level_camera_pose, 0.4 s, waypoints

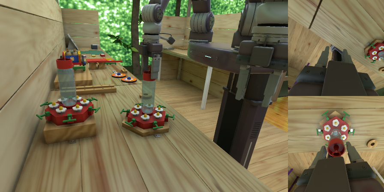R 29 172 695, 0 100 1, -51 -1 86, 66. L 259 138 370, 0 100 -1, -72 0 69, 44. Base. Camera 405, 1 37 93, 100 -4 0
R507543424500600501449499586066 L565535343500600499428500569044 B500500500

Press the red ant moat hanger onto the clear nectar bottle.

R507532424500600501449500586066
